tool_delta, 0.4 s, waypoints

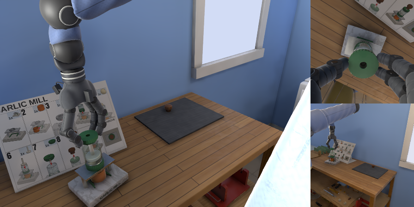R -227 372 547, 0 100 0, 46 0 89, 50, tips 0 -36 177, 15 37 178, -15 35 178. Base. Camera 583, -2 45 89, 100 5 0

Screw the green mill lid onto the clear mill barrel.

R498501515500500500485t500512497i500491498m500490498 B500500500
